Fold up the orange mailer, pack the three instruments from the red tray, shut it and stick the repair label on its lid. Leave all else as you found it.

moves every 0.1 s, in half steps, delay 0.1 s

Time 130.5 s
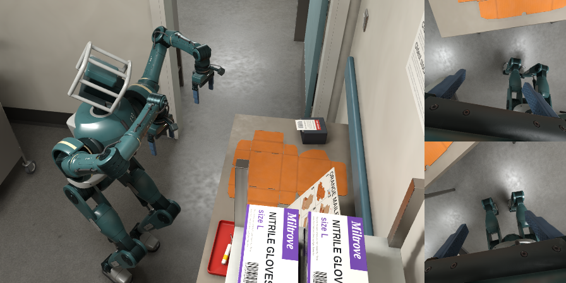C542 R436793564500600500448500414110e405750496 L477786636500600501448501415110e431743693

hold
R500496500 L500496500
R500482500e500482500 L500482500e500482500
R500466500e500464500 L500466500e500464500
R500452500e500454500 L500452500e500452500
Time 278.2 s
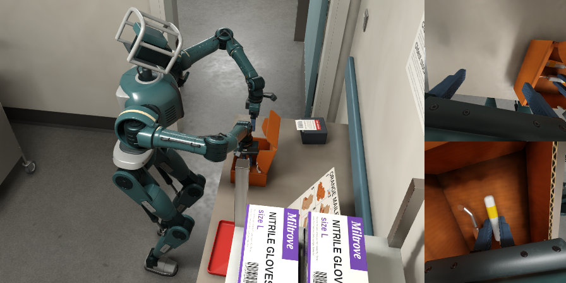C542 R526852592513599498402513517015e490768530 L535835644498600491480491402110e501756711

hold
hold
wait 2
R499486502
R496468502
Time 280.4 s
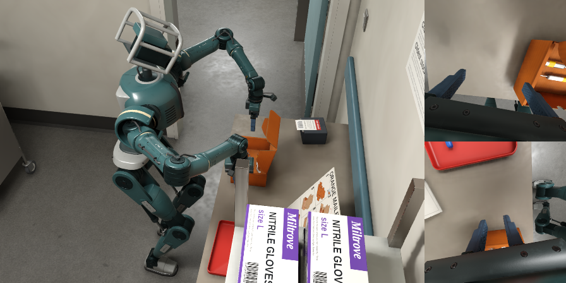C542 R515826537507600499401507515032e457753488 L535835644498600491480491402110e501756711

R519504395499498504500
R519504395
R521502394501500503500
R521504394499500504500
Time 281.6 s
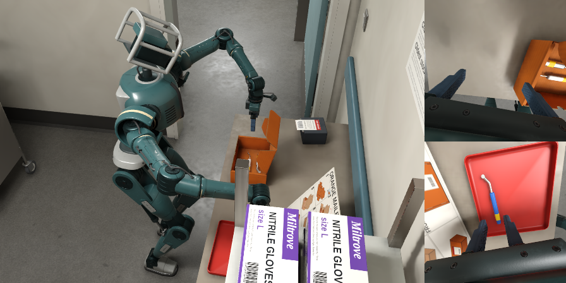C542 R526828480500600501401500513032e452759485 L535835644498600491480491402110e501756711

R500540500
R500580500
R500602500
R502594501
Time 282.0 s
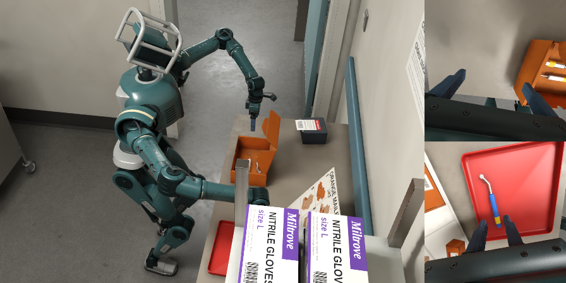C542 R526835480500600500401500513032e453762485 L535835644498600491480491402110e501756711

R500570500
R500544500
R500526500
R500518500
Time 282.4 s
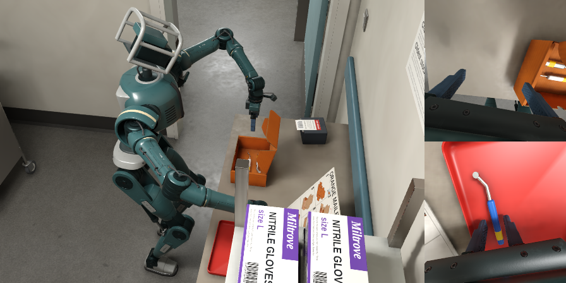C542 R526851480500600500401500513032e456769487 L535835644498600491480491402110e501756711

hold
hold
R500500500
R500500500500500500496
hold
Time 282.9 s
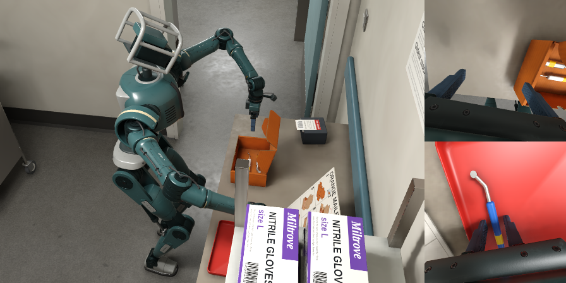C542 R527853480500600500401500513032e457771487 L535835644498600491480491402110e501756711

hold
hold
hold
R500500500500500500496
hold
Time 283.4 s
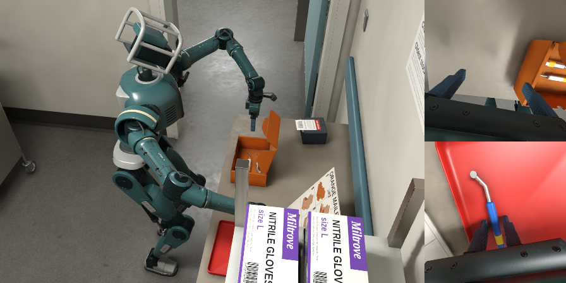C542 R527853480500600500401500513028e457771487 L535835644498600491480491402110e501756711

R500500500500500500496
hold
R500500500500500500496
hold
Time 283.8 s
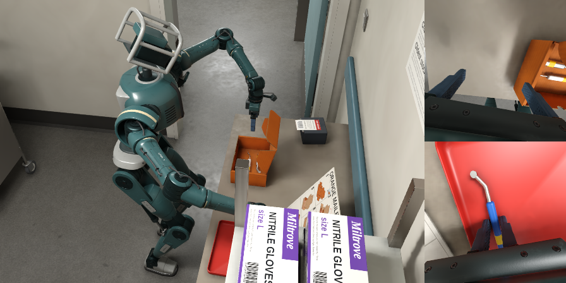C542 R527853480500600500401500513020e457771487 L535835644498600491480491402110e501756711

R500500500500500500496
hold
R500500500500500500496
hold
R500500500500500500496
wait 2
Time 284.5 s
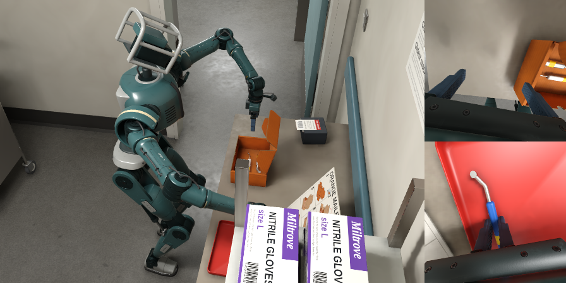C542 R527853480500600500401500513013e457771487 L535835644498600491480491402110e501756711

R500456500
R501412503
R499388512e479444488
R494398527
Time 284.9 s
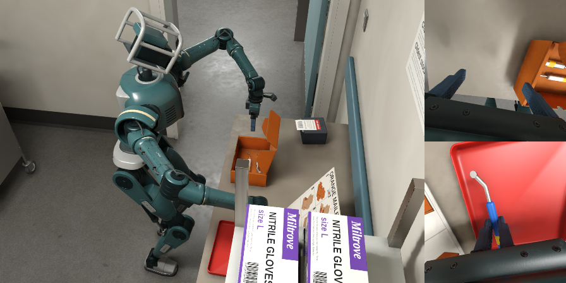C542 R527841480500600500401500513013e455767486 L535835644498600491480491402110e501756711

R489422555
R485450584
R483476601499502502500
R482490606
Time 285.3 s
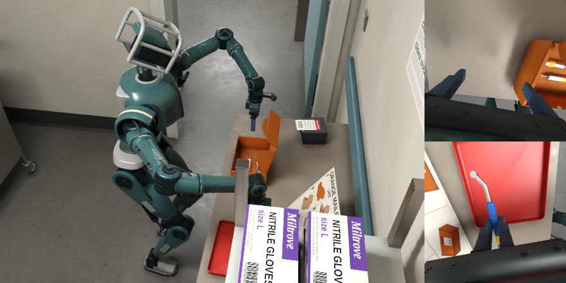C542 R524827493500600500401500513013e450758484 L535835644498600491480491402110e501755711

R483498609
R482498610e515486510
R482498610
R481496608502502501500
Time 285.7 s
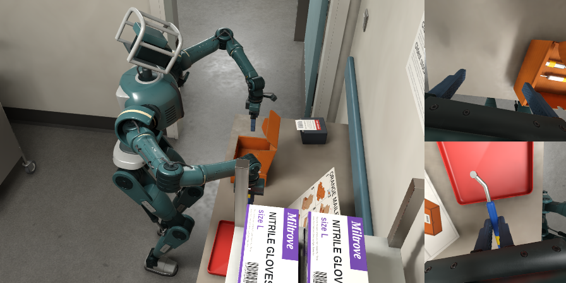C542 R520826516500600499401500514013e452756485 L535835644498600491480491402110e501756711

R481496608
R481498608
R481498608e542490531
R483498609e548484539
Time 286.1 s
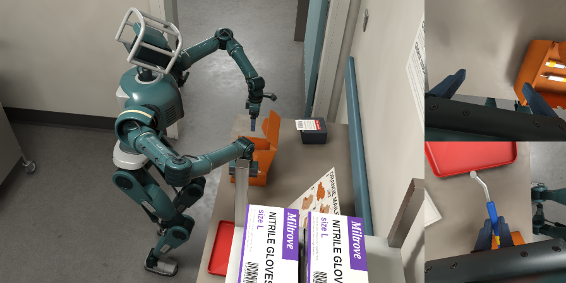C542 R515826539499600499401499515013e459754490 L535835644498600491480491402110e501756711

R487496609
R492498610501502498500
R499500610
R504502609
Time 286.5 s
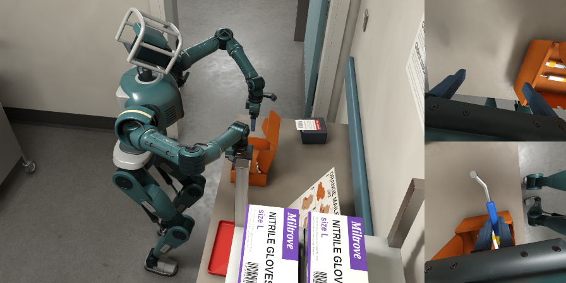C542 R513825564500600500401500516013e473752503 L535835644498600491480491402110e501756711

R512502609
R516502609
R520508607e552504595
R520520603500502500500
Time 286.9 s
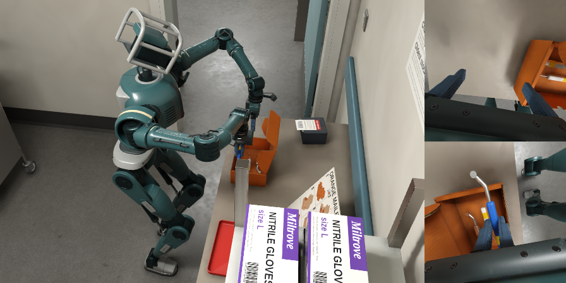C542 R515826584500600500401500516013e483753516 L535835644498600491480491402110e501756711

R517550579
R510580553
R506600523
R503602507
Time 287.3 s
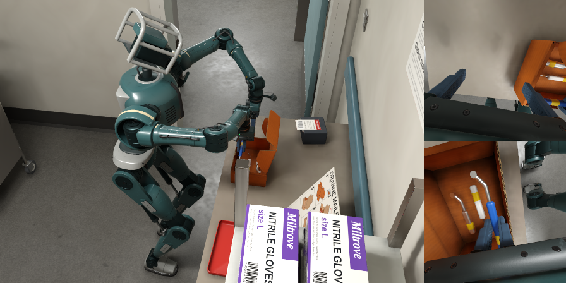C542 R518838600499600499401499517013e490758532 L535835644498600491480491402110e501756711

R501576498
R499544497
R499522497
R500514500500500500511
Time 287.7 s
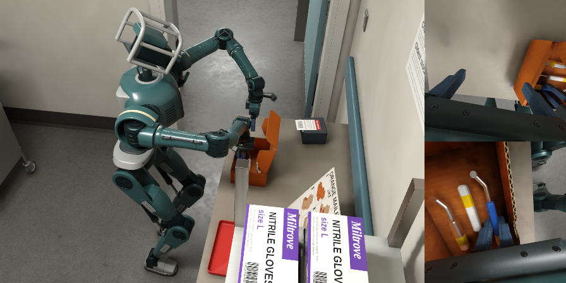C542 R518852600499600500401500517013e491768535 L535835644498600491480491402110e501756711

R500508500
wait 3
R500500500
hold
hold
R497486501
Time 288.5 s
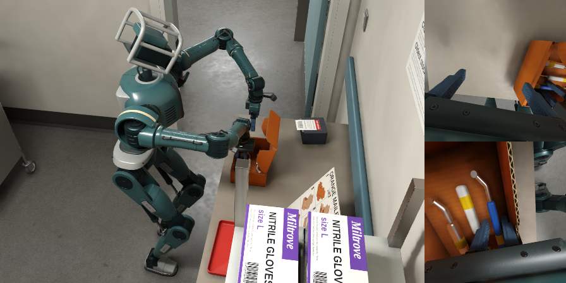C542 R518853600499600500401499517024e491769536 L535835644498600491480491402110e501756711

R497468501
R500432500
R503404499
R502388501e493434488
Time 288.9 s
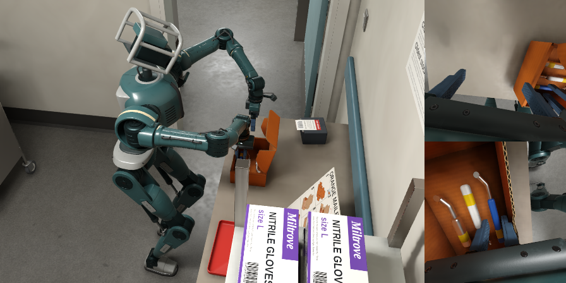C542 R518846600500600500401500517024e491765534 L535835644498600491480491402110e501756711

R500388500e491436489
R501388498e488438489
R500388500500498500540e485440490
R499386497501498498540
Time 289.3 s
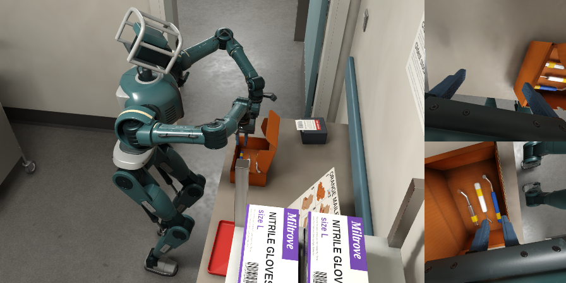C542 R518823600500600500401500517024e489752532 L535835644498600491480491402110e501756711

R499388494499500497540 L498500496
R499390490498500496540 L492504473
R504390491498500496540 L486510452
R521396487499500494540 L489514462
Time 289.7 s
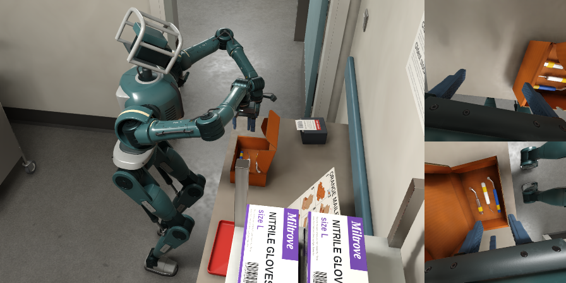C542 R518799599502600500401502516053e485740530 L535835642498600491480491402110e502756709

R543408486499500494540 L496516485
R572436483499500494538 L501518498
R594468481 L500518500
R604502481 L500518500
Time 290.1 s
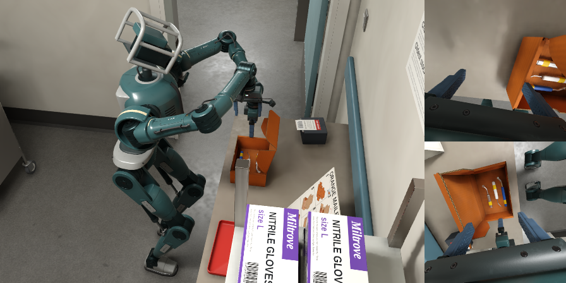C542 R526780596506600499401506516089e483733532 L533838637498600491480491402110e505757706

R596532482 L501522503
R568570488501500506500 L501526503
R538600494502500511500 L501528503
R517616497501500510500 L501528503
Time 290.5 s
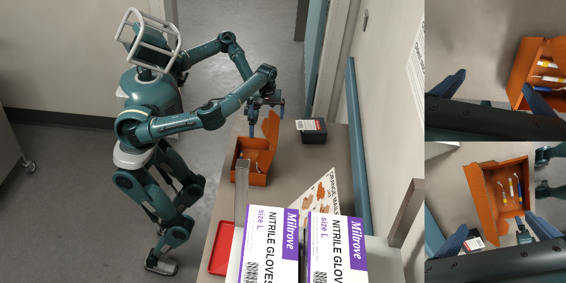C542 R544785592504600499401504516109e488739541 L533839637498599488479488403110e505758707

R508610498
R503570499
R503526499
hold
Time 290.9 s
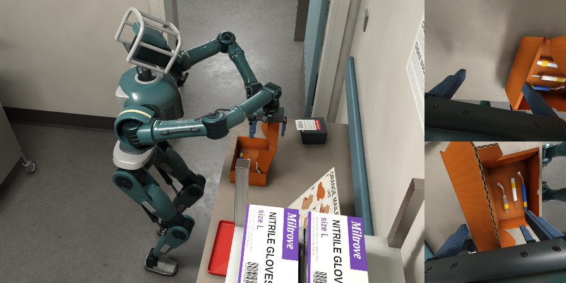C542 R546806592500600499401500516109e491750541 L533839637498599486479486403110e504759707

R503502499502500501500
R498500499502500504500
R471488504503500514500 L501526506
R441478509505500525500e497488491 L503526507
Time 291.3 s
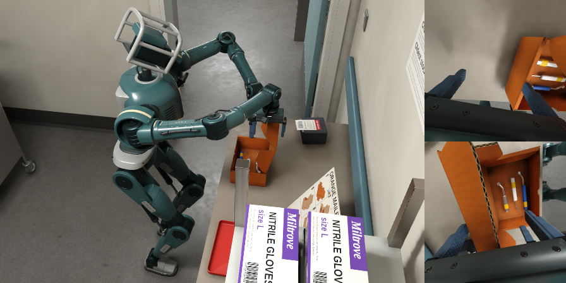C542 R545806592499600500401499516109e491750541 L533839636498599486479486403110e504759707

R433478510506500531500e499490494
R441488509503500531500
R448500509504500529500
R450510510505500525500
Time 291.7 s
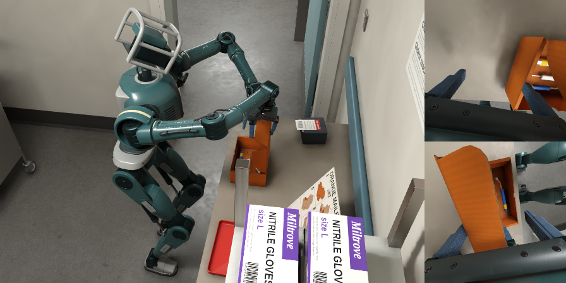C542 R533802594481598503403480516110e490749539 L533839637497599486479486403110e504759707

R453520509504500519500
R454530508501500513500
R458550508498500496500
R464564507498500482500
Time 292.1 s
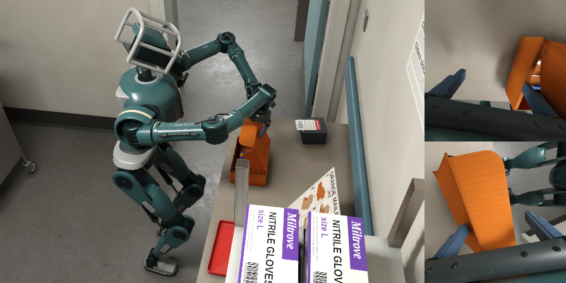C542 R522805596468595505407467515110e490752536 L533839637497599486479486403110e504759707

R483554503498500484500
R504536498
R517524497499500494500
R517524497496500488500
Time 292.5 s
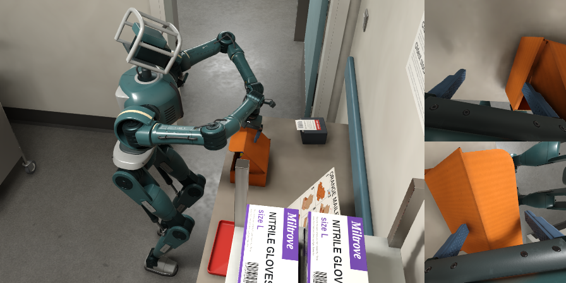C542 R518814597477597504404477516109e489754532 L533839637498599486479486403110e504759707

R517528497495500482500
R521532497496500481500
R525536495497500486500
R528536494499500494500
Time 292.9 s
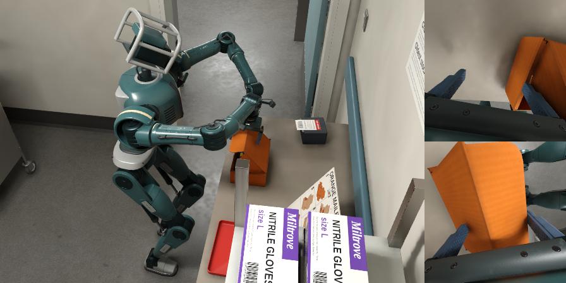C542 R521819596490599502402489516110e489754531 L533839637498599486479486403110e504759707

R526536493
R523536494501500506500
R515528496
R506520499
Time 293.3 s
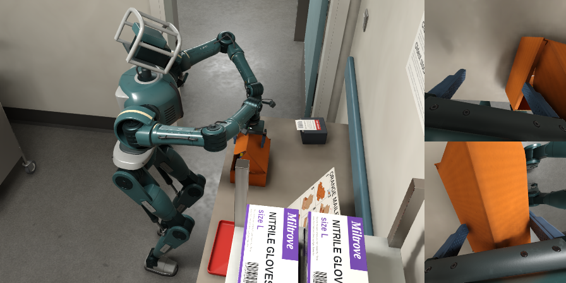C542 R526823595495600502402494517110e490756531 L533839637498599486479486403110e504759707

hold
hold
R500508500500498507496
hold
